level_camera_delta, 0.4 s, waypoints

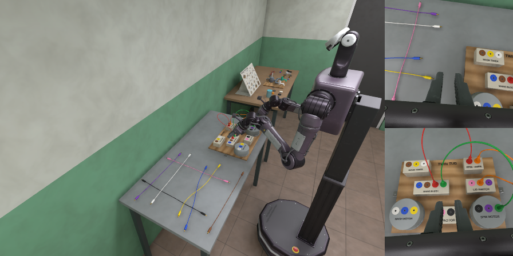R 433 854 1396, -55 78 29, 47 0 89, 19. L 220 852 1169, -54 79 28, 47 1 88, 19. Base. Camera 1095, -2 56 83, 100 4 0

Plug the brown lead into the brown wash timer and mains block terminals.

R500500499500500500500 L500500499500500500500 B459613518
